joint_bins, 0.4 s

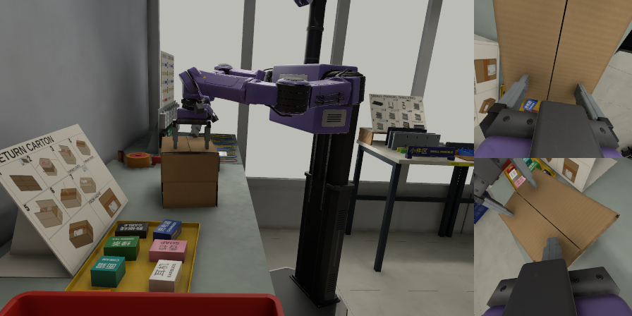R joints 105 61 65 124 -87 -37 37, 491 -93 216, 38 58 -72, 66 -71 -23, 0. L joints 84 24 97 82 -58 -115 -5, 547 69 208, 0 0 -100, -98 19 0, 93. Torso joints 823. Base. Camera 820 1062 438, -39 -88 -25, -92 39 5

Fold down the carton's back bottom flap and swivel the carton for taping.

128 130 128 128 129 128 125 1 128 128 128 128 128 128 128 254 128 128 128 128
